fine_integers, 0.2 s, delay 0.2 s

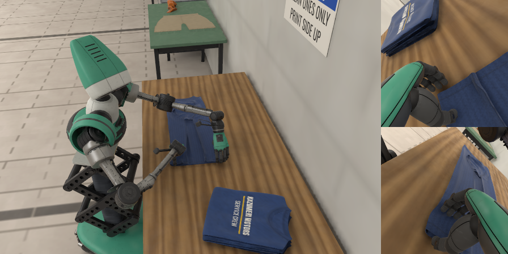R 378 -17 827, -2 10 -99, -19 98 10, 49, tips 15 15 124, 21 79 125, 4 79 126, -13 80 122, -28 82 109. L 606 7 826, -1 6 -100, -17 98 6, 50, tips 15 -15 124, 21 -79 125, 4 -79 125, -13 -80 121, -27 -81 109. Base. Camera 563 -1330 2019, -6 80 -60, 100 4 -3
37751,-1675,82669,2929,-31114,-1626,4949,1454,1457,12442,2141,7929,12535,391,7883,12559,-1275,7959,12193,-2781,8170,10935,60610,715,82626,2613,-31279,-962,4965,1531,-1462,12407,2076,-7927,12520,407,-7926,12502,-1280,-8037,12146,-2744,-8149,10913,0,0,0

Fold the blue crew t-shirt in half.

37740,-1616,82125,2929,-31114,-1624,4958,1461,1434,12442,2138,7947,12536,394,7847,12557,-1272,7977,12196,-2775,8188,10932,60600,733,82076,2610,-31279,-960,4955,1533,-1459,12403,2073,-7940,12506,408,-7882,12521,-1283,-8086,12134,-2740,-8204,10933,1,0,1
